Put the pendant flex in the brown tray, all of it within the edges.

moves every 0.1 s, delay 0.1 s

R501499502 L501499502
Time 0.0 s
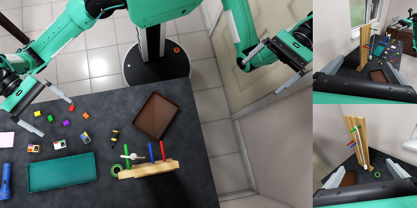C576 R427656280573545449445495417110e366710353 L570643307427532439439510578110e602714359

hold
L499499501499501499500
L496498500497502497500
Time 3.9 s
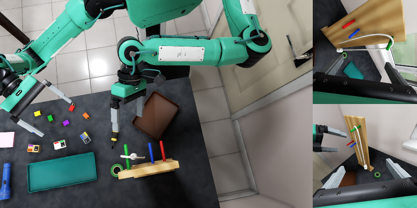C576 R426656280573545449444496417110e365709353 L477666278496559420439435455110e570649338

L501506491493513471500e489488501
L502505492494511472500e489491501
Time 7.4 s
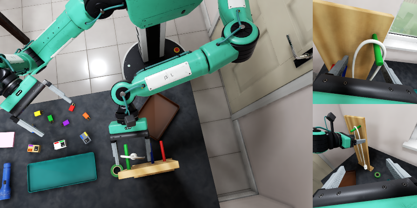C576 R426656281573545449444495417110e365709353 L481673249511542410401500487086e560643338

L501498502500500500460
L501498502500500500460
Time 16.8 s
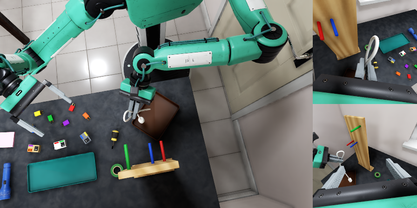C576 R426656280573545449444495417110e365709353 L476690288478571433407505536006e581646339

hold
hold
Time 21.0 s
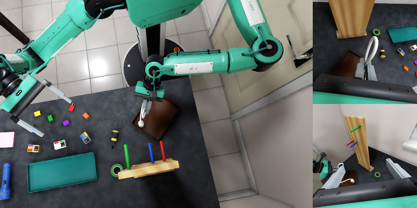C576 R426656280573545449445496417110e366709353 L488725300481578440402491519006e591669340

L520530489505506490500
L520528484504509487500
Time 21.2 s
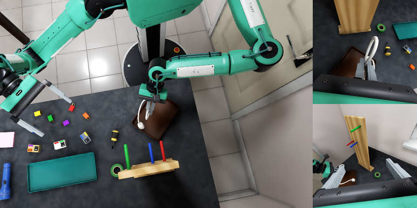C576 R427656281573545449444495417110e366709353 L492732298484581444402495522006e592670341

L520526481504511486500
L520525481504511486500
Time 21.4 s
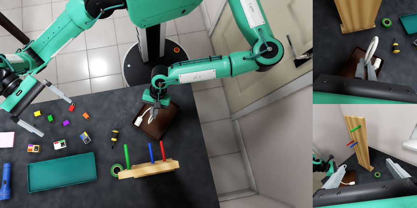C576 R427656280573545449444495417110e366709353 L496738295488584447404504529006e591669341

L517527483502509486500
L512529486501508486500
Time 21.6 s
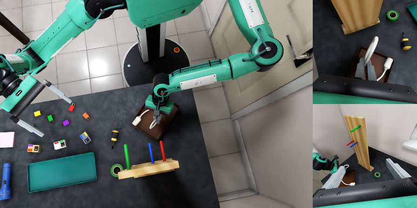C576 R426656280573545449444496417110e366709353 L500744290493587451408513537006e590669340

L505532492497505487500
L499533498494501489500
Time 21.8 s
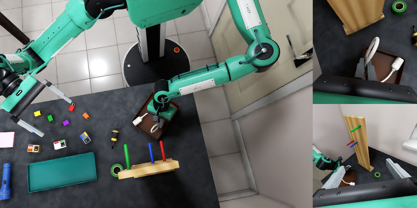C576 R427656280573545449444495417110e366709353 L502751287499587451412522542006e585671339

L494531507492501489500
L493526514492502488500
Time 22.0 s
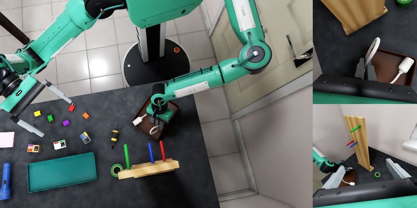C576 R426656280573545449444496417110e365709353 L501759287506585447414531541006e579674338

L495518523494505488500
L497510528497507489500e485506499
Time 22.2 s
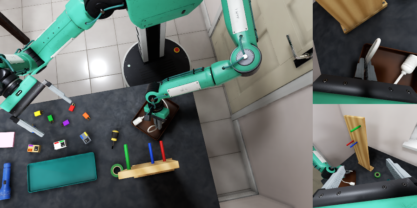C576 R426656280573545449444496417110e365709353 L500764291512581442419541541006e574676338

L498504531499508490500e494512501
L499503531499508490500e496516502
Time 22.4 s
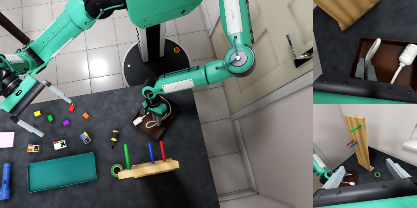C576 R426656280573545449444496417110e365709353 L499766297515579440425548545006e573678338

L499502531499508489500e497519503
L499502530498507489500e495519503
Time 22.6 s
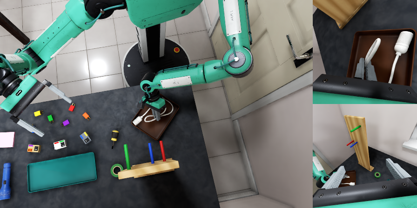C576 R427656280573545449445495417110e365709353 L499766303517577439432554549006e572682338

L501502526498506490500e496520504
L504502518498504492500
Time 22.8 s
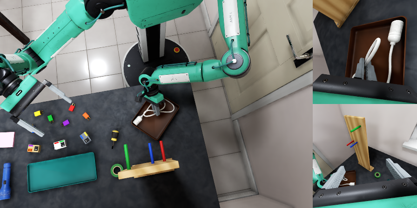C576 R426656280573545449444496417110e365709353 L498767309520575437439560552006e572686339

L510500501498498497500
L514500484498492502500
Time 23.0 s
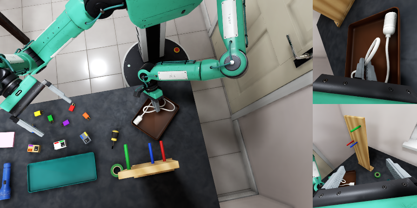C576 R426656281573545449444495417110e365709353 L499767312522573435443564552006e572687339

L515499475499489503500
L513499474500490502500
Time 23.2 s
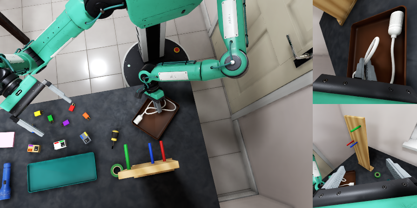C576 R426656280573545449444495417110e365709353 L503767307525573436438563547006e573687340

L509499478500492501500
L506499483499494501500
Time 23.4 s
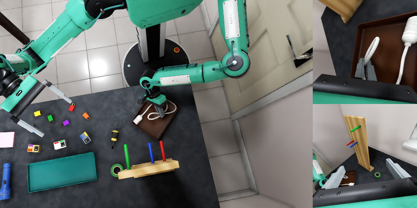C576 R427656280573545449444495417110e365709353 L505767301529573438434562543006e574687340

L503498491
L501498498
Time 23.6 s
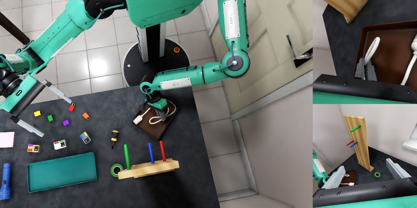C576 R426656280573545449444495417110e365709353 L506767298531573439432562540006e574687340

hold
hold
